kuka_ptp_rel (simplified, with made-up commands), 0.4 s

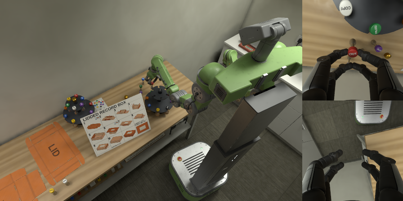R joints 13 -35 62 91 105 165 2, 373 -265 147, 0 0 -100, 0 100 0, 46, tips 18 -31 146, 18 31 147, -18 31 147, -18 -31 147. L joints 3 11 32 70 133 125 59, 601 237 131, 20 6 -98, -30 96 0, 17, tips 18 16 146, 18 -16 146, -18 -5 141, -18 5 141. Torso joints 772. Base. Camera -383 772 1324, 54 -30 -79, -44 -90 4

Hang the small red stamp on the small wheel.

R: PTP_REL {A1 -0.07, A2 0.22, A3 -0.05, A4 -0.22, A5 -0.03, A6 0.01, A7 0.06}
R: GRIP(46.1)
L: PTP_REL {A1 -0.36, A2 -14.27, A3 19.82, A4 5.55, A5 -15.21, A6 21.62, A7 -19.53}
L: GRIP(2.1)
